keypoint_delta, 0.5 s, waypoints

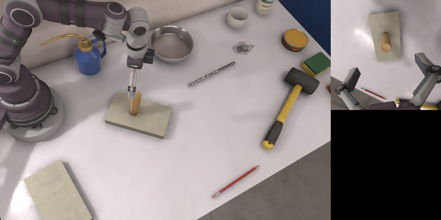R -8 587 393, 0 100 0, 11 0 99, 92. Camera 790, 10 88 47, 99 -11 0

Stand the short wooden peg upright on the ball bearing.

done
